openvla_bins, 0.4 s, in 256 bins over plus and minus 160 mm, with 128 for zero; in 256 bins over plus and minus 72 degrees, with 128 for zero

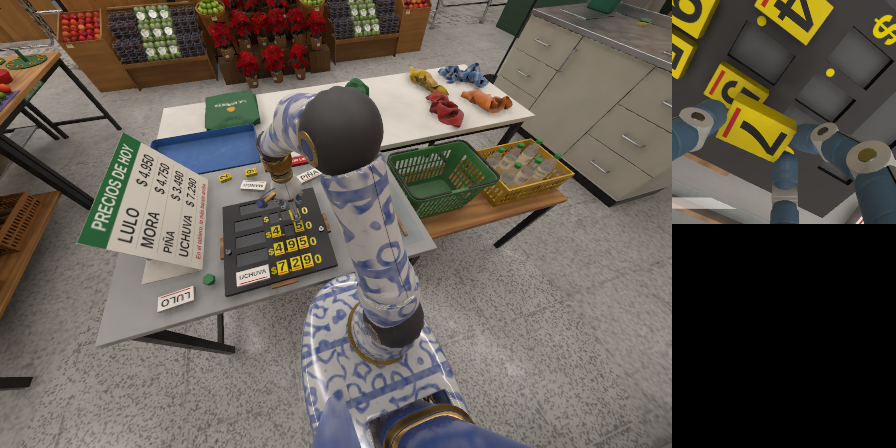R -144 -53 745, 2 53 85, -37 -78 50, 35, tips 0 -49 147, 12 8 148, -12 7 149. Base. Camera 670, 0 -55 -84

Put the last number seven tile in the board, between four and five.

115 154 131 128 132 133 36 128 128 128 128 128 128 128 128 128 128 128 128
